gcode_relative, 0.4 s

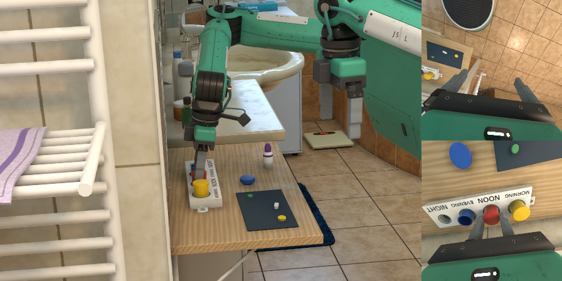R 595 -73 55, 17 -3 -98, 16 99 0, 35. L 417 342 281, 0 0 -100, 0 100 0, 110. Camera 893 1429 661, -20 -92 -33, -97 23 -5

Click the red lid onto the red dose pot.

T1 G91 G1 X0.4 Y0.5 Z11.5 A0.0 B0.0 C0.0 S29.3
T2 G91 G1 X0.7 Y0.0 Z-0.3
